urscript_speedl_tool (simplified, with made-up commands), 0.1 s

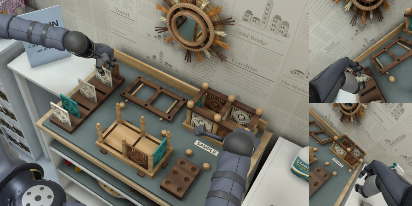R 237 914 585, 0 100 1, 46 -1 89, 9, tips 15 30 124, 15 64 125, 6 44 74, -10 40 66, -21 39 59. L -165 971 986, 1 100 0, -56 0 -83, 20, tips 15 -29 125, 24 -64 126, 6 -65 126, -10 -40 66, -21 -39 59. Base. Camera 1931, 1 76 65, 100 -1 0

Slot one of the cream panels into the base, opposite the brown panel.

right: speedl(in_tool([0.000, 0.000, 0.000, 0.00, 0.00, 0.00]), a=5)
right: rq_move(230)
right: set_thumb([0.000, 0.000, 0.000])
right: set_index([0.000, 0.000, 0.000])
right: set_middle([0.000, 0.000, 0.000])
right: set_ring([0.000, 0.000, 0.000])
right: set_little([0.000, 0.000, 0.000])
left: speedl(in_tool([-0.138, -0.095, 0.041, 0.01, -0.04, 0.00]), a=5)
left: rq_move(201)
left: set_thumb([0.000, 0.000, 0.000])
left: set_index([0.000, 0.000, 0.000])
left: set_middle([0.000, 0.000, 0.000])
left: set_ring([0.000, 0.000, 0.000])
left: set_little([0.000, 0.000, 0.000])
set_base([0.000, 0.000, 0.00])
